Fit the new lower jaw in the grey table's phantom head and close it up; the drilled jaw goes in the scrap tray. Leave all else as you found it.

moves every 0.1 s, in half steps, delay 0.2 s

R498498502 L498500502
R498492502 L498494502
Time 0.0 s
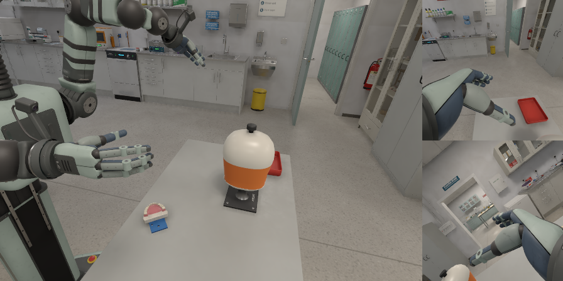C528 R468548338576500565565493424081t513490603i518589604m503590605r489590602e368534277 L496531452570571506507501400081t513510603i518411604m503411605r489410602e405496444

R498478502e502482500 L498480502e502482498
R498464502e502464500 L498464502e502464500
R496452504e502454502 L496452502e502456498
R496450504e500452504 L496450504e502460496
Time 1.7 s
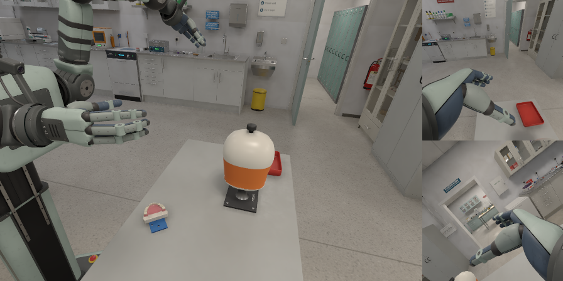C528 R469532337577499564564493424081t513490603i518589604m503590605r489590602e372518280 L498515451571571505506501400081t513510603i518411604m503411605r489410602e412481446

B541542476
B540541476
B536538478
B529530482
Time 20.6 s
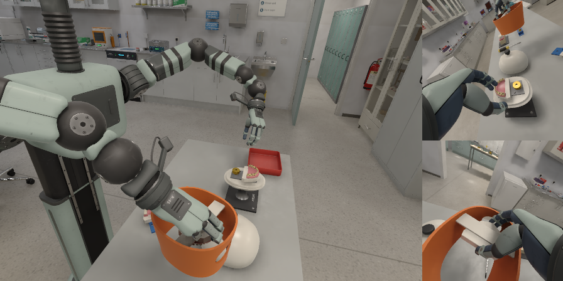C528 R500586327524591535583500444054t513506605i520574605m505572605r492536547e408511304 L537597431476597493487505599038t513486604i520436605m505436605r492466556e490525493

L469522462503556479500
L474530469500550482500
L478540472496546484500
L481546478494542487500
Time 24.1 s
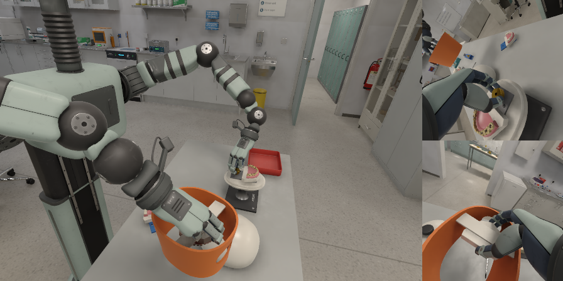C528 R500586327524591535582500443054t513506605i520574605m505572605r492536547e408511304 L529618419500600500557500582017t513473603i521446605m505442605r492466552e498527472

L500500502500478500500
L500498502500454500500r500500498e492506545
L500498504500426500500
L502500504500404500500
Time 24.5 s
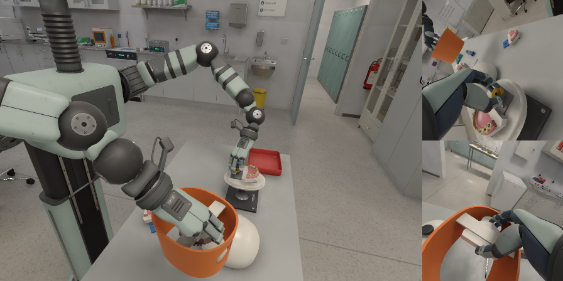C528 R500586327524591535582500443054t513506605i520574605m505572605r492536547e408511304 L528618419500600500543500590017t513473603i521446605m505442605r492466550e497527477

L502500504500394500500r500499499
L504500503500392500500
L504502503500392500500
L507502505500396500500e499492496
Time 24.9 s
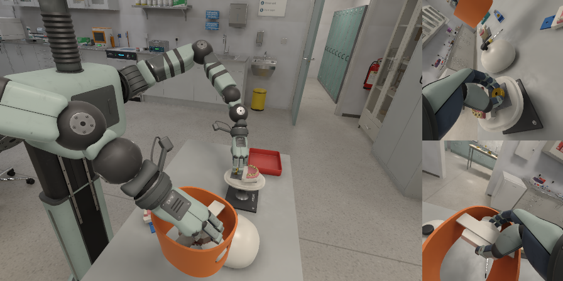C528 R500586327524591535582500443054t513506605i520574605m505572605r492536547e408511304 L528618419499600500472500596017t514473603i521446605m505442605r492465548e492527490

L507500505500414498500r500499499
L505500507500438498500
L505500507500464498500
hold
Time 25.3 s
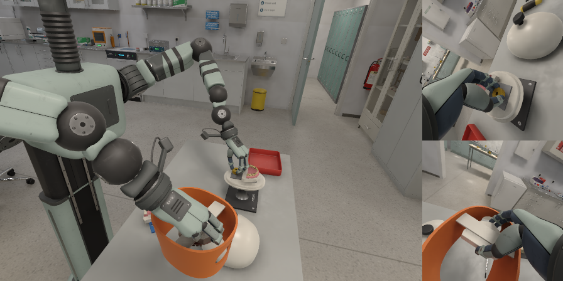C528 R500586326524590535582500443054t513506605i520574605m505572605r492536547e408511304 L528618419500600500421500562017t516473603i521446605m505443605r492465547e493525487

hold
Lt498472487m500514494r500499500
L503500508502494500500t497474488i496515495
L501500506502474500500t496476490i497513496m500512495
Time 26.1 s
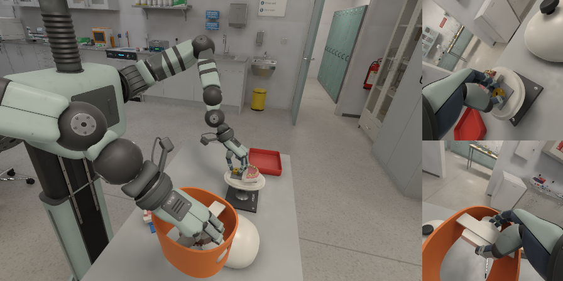C528 R500586327524591535582500443054t513506605i520574605m505572605r492536547e408511304 L528618418499600499404500528017t514474604i521445605m506442605r492463547e495522475

L497502504502402500500i498509497m499511496
L495504507502394500500t500481493e486500361
Re503508496 L495504507502386500500e466494355
L495502507502380500500t502482494e461506370
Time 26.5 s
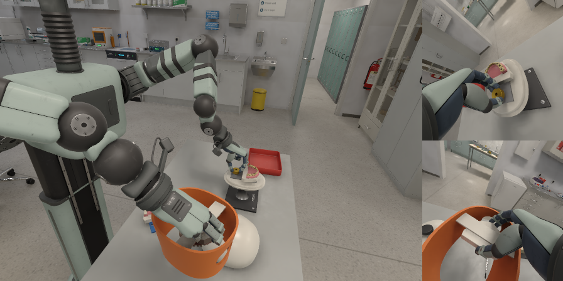C528 R500586326524591535582500443054t513506605i520574605m505572605r492536547e408511304 L529618417500600500408500460018t511474603i521446605m506442605r492463547e495520447

L495502507500380502500e468528393
L493504507498380502500e475544412
Rt501527496i497485499m501487498r500501500 L493502505500380502500e483564426
L492504503500380502500e491580441
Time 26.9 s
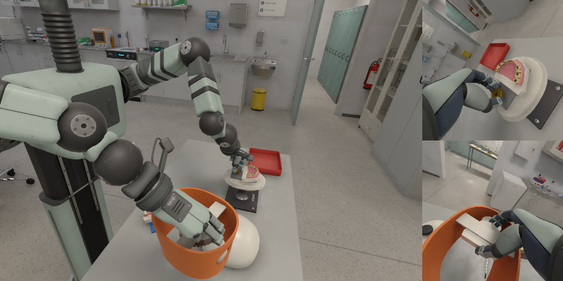C528 R500586326524590535582500443054t513506605i520574605m505572605r492536547e408512304 L530618418500600500473500404018t513475604i521446605m506442605r492463547e488523424

L492504503498380502500e498588452
L492502501498380502500e507590477
L492502499498382502500e518576502
L492502499498386502500e530546532
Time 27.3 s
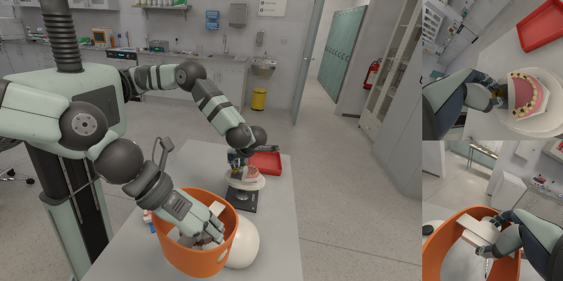C528 R500586327524591535582500443054t512506604i519574605m505572605r492537547e408511304 L530618419500600500557500418018t513475604i521446605m506443605r492463547e488539416

L492500499498404502500e534522548
L494500499500430502500e525508541
L494500499500462502500
L494500497
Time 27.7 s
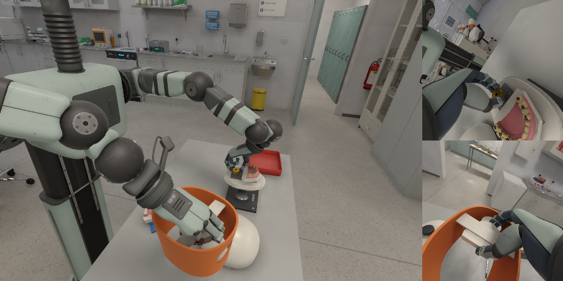C528 R500586327524591535582500443054t512506604i519574605m505572605r492537547e408512304 L530618420501600500595499469018t513475604i521446605m506443605r492463547e493544422

hold
hold
Lt500486495i498506498m500507497
Rt503528495 L492500497t500495499i499502500m500503500
L490500497t500501500i500499500m500499500
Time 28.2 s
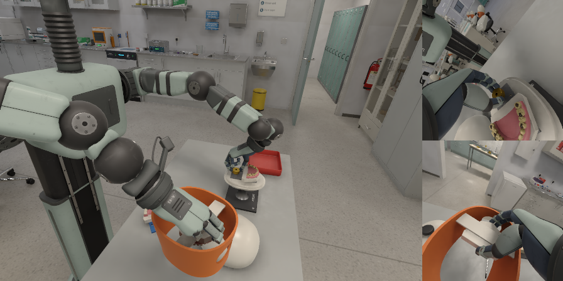C528 R500586327524591535582500443054t512506604i519574605m505572605r492537547e408512304 L530618420500600501598500480018t513475604i521446605m506443605r492463547e495544425

hold
L490500499t499500500i500499500m500499500
Lt499498500i500501500
L492492501t499500500i500499500m500498500
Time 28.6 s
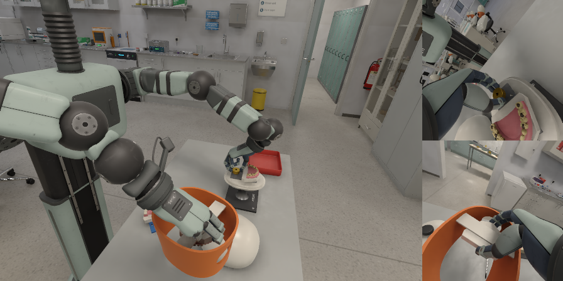C528 R500586327524591535582500443054t512506604i519574605m505572605r492537547e408512304 L529618419500600501598500479023t514478604i521444605m506442605r492463547e495544425

L494484501498504500500t499499499
L498480502500524500500t499503499i500494500m500495500r500500501
L505482505500548500500t499506499i500493500m500494500r500501504
L502488504500576498500t500507500i499494500m500496500r500502505
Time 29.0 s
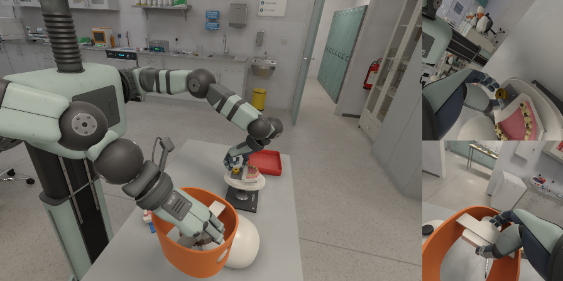C528 R500586327524591535582500443054t512506604i519574605m505572605r492537547e408512304 L529616419500600500596500472025t513479604i521442605m506439605r492463547e494541424

L498496502500602498500r500502506
L496500500502612498500
L496500500502612498500i500499500r500501503
L494498503500612500500
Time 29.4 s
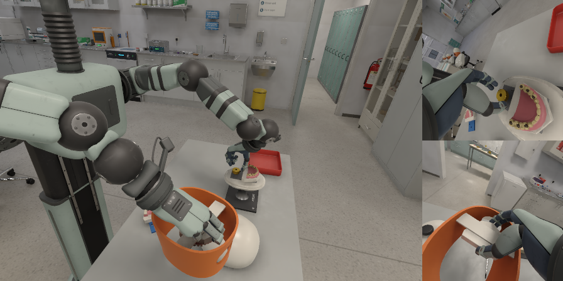C528 R500586326524591535582500443054t512506604i519574605m505572605r492537547e408512304 L530614419500600500556500417037t513485604i520437605m506435605r492466554e486532416

L494498503500612500500
L497500504500612498500e476440515
L497500504500612498500
L499498504500612498500e491450537
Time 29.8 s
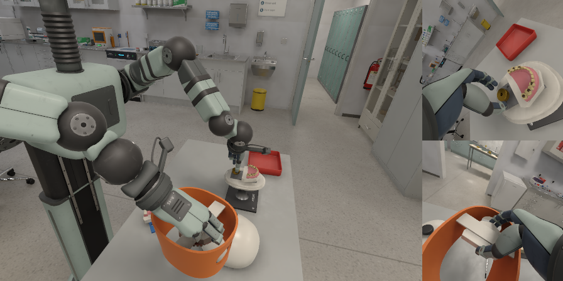C528 R500586326524590535582500443054t512506604i519574605m505572605r492537547e408512304 L529614418499600500474500404037t513486604i520436605m506435605r492466555e478517416

L498498502500612498500e500456548
L498498502500614500500
L497500504500612500500
L497500504500604498500
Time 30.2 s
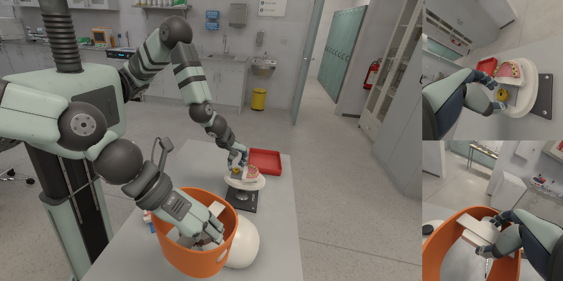C528 R500586327524591535582500443054t512506604i519574605m505572605r492537547e408512304 L528614418499600501410500455038t513486604i520436605m506435605r492466555e477506426

L499498504498596498500
L501498506500592500500
L501498506500592500500
L501498506500594500500
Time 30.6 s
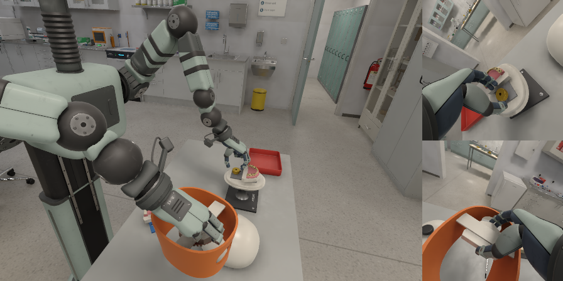C528 R500586326524590535582500443054t512506604i519574605m505572605r492537547e408512304 L528614418500600501404499527038t513486604i520436605m506435605r492466555e481502444

L501496506500602500500
L499498504500610500500
L500498504498616498500
L500498502498616500500
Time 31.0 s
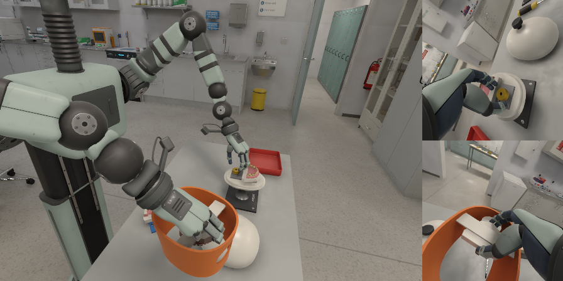C528 R500586327524591535582500443054t512506604i519574605m505572605r492537547e408512304 L528614419499600501447499585038t513486604i520436605m506435605r492466555e487506462

L500500502500614500500
L500500502500610500500
L498506502500592500500
L496512502502566500500
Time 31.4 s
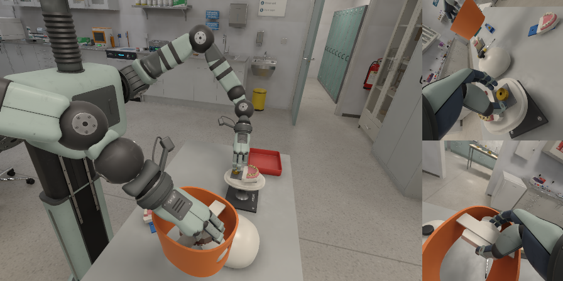C528 R501586327524591535582500443054t512506604i519574605m505572605r492537547e408512304 L529614419500600500529500596038t513486604i520436605m506435605r492466555e495517462

L496512500500534500500
L496510500t500499500i500501500m499502500
L496508502t500495500i500505500m499505500
L496506500
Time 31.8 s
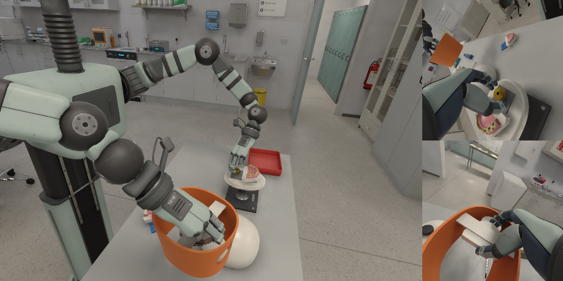C528 R500586327524591535582500443054t512506604i519574605m505572605r492537547e408512304 L529617419500600500557500582037t513485604i520436605m506436605r492466555e498523458

L498502500i500504500m500505500
L498502500t500497500i500504500m500499500
Lt500497500i500504500
Li500499500
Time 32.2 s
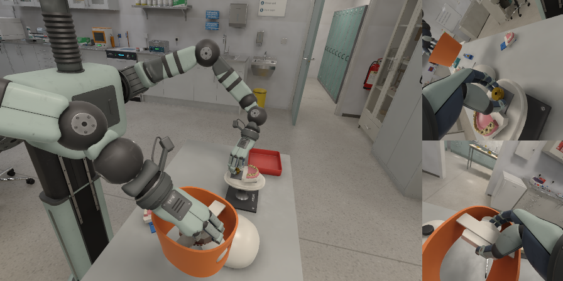C528 R500586327524591535582500443054t512506604i519574605m505572605r492537547e408512304 L529618419500600500557500582028t513481604i520441605m505439605r492466555e498524458

Lt499497500i500499500
Lt499497500
Lt500497500
Lt500497500
L496498502500482500500t500497500
L496498502500456500500
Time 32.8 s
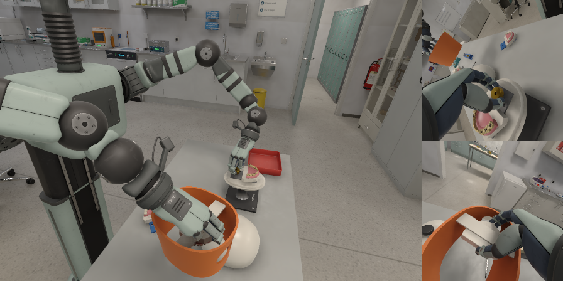C528 R500586327524591535582500443054t512506604i519574605m505572605r492537547e408512304 L529618419500600500557500582025t513476604i520440605m505438605r492466555e498524458

Rt504527496i499485499m500486497 L496498500500426500500t500497500
L494498501500402500500t500497500
L494498499500390500500t500499500i499502500m500501500
L496498499500388498500t501492498i499506499m500505499r500500499
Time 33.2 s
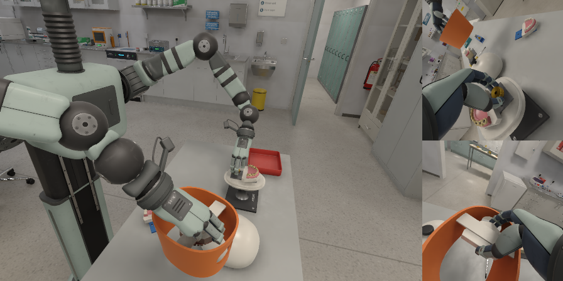C528 R501586327524591535582500443054t513506605i520574605m505572605r492537547e408512304 L529618419499600500519500598023t513474604i520440605m505438605r492466555e496519461

L498498496500388498500t503484494i499510497m500509497r500500497e477464493
Rt501528495m501487497 L500498498500386500500t503481492i499511497m500510497
L500498498500394500500t502486495i499508498m500508498
L502498500500404498500t501488496m500507498r500500498
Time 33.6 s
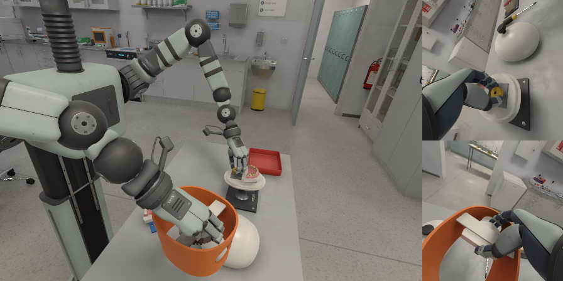C528 R500586327524591535582500443054t514506605i520574605m504571605r492537547e408512304 L528618419499600500440499580018t513472604i520442605m505440605r492466553e490509463

L502498500500408498500r500500498
L502498502500410500500t501487495r500500498
L502498502500408500500t502484494m500507498r500500498
L502498504500398500500t502486496i499506499m500506499r500500498
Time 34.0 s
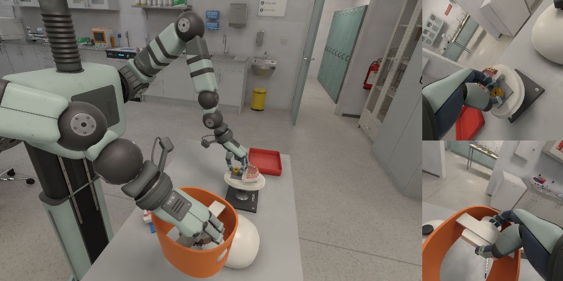C528 R500586326524591535582500443054t513506604i520574605m505571605r492537547e408512304 L528618418499600500401499514019t513473604i521443605m505440605r492466550e483505441

L502498504500390498500r500499498
L503498506502386498500
L503500506500386500500t502486495r500499499
L501500508500386500500t502484494i498506498r500499499
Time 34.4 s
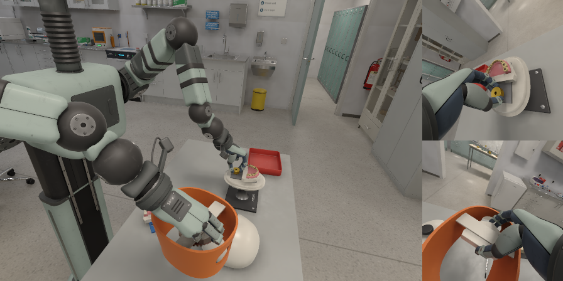C528 R500586326524590535582500443054t513506604i520574605m505571605r492537547e408512304 L528618418500600500415500448019t513473604i521443605m506441605r492466548e480509427

L501498508500384500500t502482493i498507498m499507497
L499500508500384502500t502480492i498508498m499508497r500499499
L499500510498386502500i499509498
L497500510498386500500
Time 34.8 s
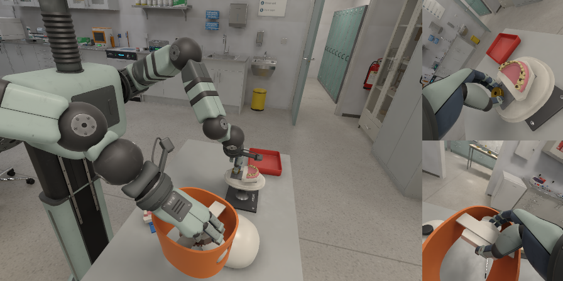C528 R501586326524591535582500443054t513506604i520574605m505571605r492537547e408512304 L530618418500600500494500400018t513473604i520443605m505441605r492464547e485525418

L497500508498386500500
L497498506498388502500
L495498507498390502500e530548532
L495498509500404502500e537518552
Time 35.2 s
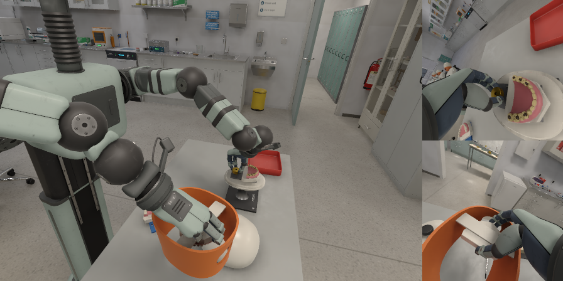C528 R500586327524591535582500443054t513506604i520574605m505571605r492537547e408512304 L530618419501600500571500430018t513472604i521444605m505441605r492464547e489544416

L495498507498428502500e530504549
L495498505498456502500
hold
L494498503
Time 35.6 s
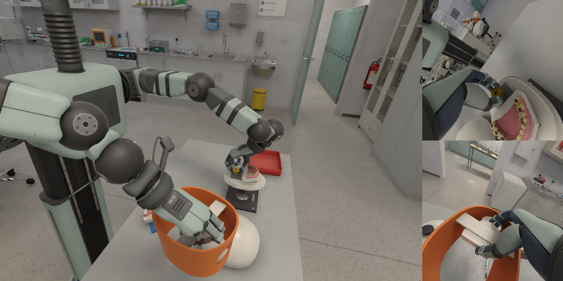C528 R500586327524591535582500443054t513506604i520574605m505571605r492537547e408512304 L530618419500600500598500478018t513472604i521444605m505441605r492464547e495545425

hold
Lt502482493i498508497
L492498503t501492498i499504499m500503499
Lt500501500i500499500m500499500
L492498503
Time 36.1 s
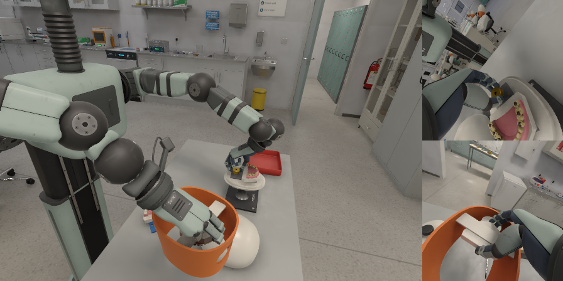C528 R501586327524591535582500443054t513506604i520574605m505571605r492537547e408512304 L530618419500600500598500480018t513473604i521444605m505441605r492464547e495545425

L490498503i500499500m500499500
Lt500499499i500499500m500498500
L493498505500500500500m500499500
L493494505t499501499i500496500m500496500
